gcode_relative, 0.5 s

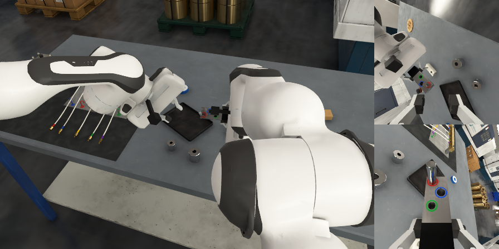R 701 -215 146, 50 67 -55, 74 0 67, 38. L 615 -62 214, 7 -69 -72, -30 67 -68, 36. Camera -16 -275 824, 68 18 -71, 20 -98 -6

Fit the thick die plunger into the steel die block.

T1 G91 G1 X33.2 Y59.5 Z-7.5 A-5.6 B20.1 C-10.1 S28.0
T2 G91 G1 X-26.9 Y78.1 Z21.0
